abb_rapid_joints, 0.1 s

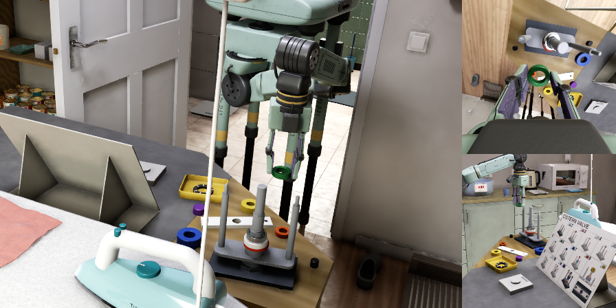R joints -74 110 76 70 -105 -110 -28, 685 342 241, -1 0 -100, 46 -89 0, 40. Torso joints 585. Camera 1670 732 760, -80 -42 -43, -50 86 8
MoveAbsJ [-74.2,110.3,75.8,69.7,-105.3,-110.0,-27.9], vmax, fine, tool0;
g_MoveTo 40.4;
Set_torso [585.3];

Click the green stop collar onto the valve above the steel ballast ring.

MoveAbsJ [-65.4,111.5,77.6,59.1,-103.0,-111.0,-19.6], vmax, fine, tool0;
g_MoveTo 30.8;
